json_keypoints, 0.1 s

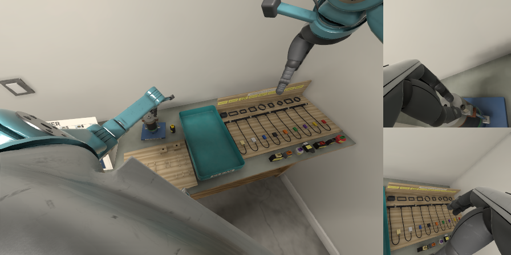R 459 22 577, 0 0 -100, 100 0 0, 96, tips 15 -12 123, 21 106 124, 4 106 125. L 430 530 172, 1 0 -100, -24 -97 0, 5, tips 16 -32 125, 15 -61 126, 7 -44 74. Base. Camera 76 40 781, 51 33 -79, 55 -84 0
{"right": {"points": [458.7, 21.6, 696.8, 400.6, 21.7, 576.8, 516.6, 21.6, 576.8], "thumb": [15.0, -12.0, 123.1], "index": [21.2, 105.6, 124.3], "middle": [4.0, 106.3, 125.3]}, "left": {"points": [429.2, 529.5, 291.6, 427.1, 517.6, 171.6, 433.0, 541.7, 171.7], "thumb": [15.5, -32.4, 124.9], "index": [15.4, -60.6, 125.6], "middle": [6.7, -43.8, 74.0]}, "base": [0.0, 0.0, 0.000]}

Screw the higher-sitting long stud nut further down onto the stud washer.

{"right": {"points": [458.4, 21.8, 696.9, 400.4, 21.9, 576.9, 516.4, 21.8, 576.9]}, "left": {"points": [420.3, 542.9, 291.6, 415.6, 530.9, 171.7, 425.0, 554.0, 171.6], "thumb": [15.5, -32.4, 124.3], "index": [15.3, -60.5, 125.6], "middle": [6.6, -43.7, 73.6]}, "base": [0.1, -0.1, -0.001]}
